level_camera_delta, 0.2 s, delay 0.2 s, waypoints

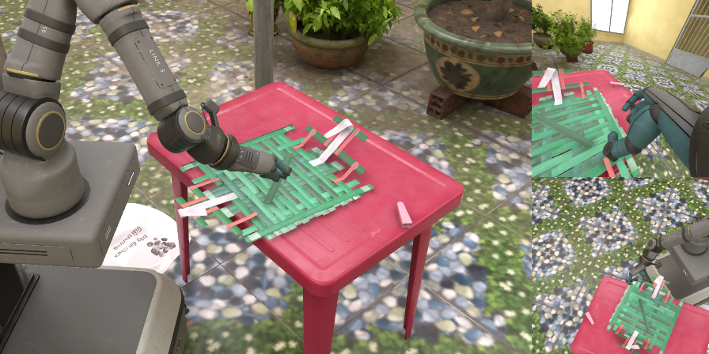R -3 678 861, 17 84 52, 95 0 -30, 27, tips 13 12 90, 14 67 91, 5 37 62. Camera 1301, 0 62 78, 100 0 0

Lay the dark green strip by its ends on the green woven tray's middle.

R500499498500501500499t500501501i500500500m500500500
